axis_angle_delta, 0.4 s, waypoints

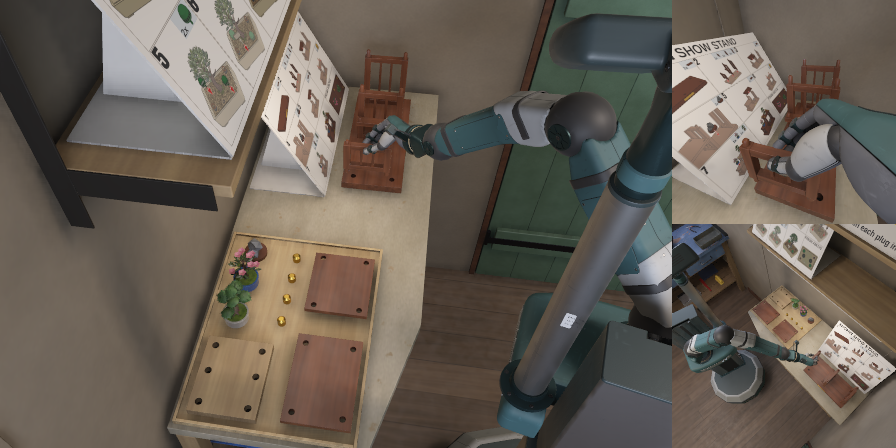R 430 614 1009, -16 67 -72, 97 23 0, 9, tips 15 35 125, 21 60 125, 4 60 126. Base. Camera -579 304 2010, 59 23 -77, 36 -93 0

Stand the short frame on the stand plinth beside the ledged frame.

position: 0.8 -0.3 -0.6; rotation: 0.16 -0.15 -0.98 1.0; gripper: 0.0; thumb: -0.1 1.0 -0.3; index: 0.0 -0.6 -0.2; middle: 0.0 -0.6 -0.2
base: 0.0 0.0 0.0
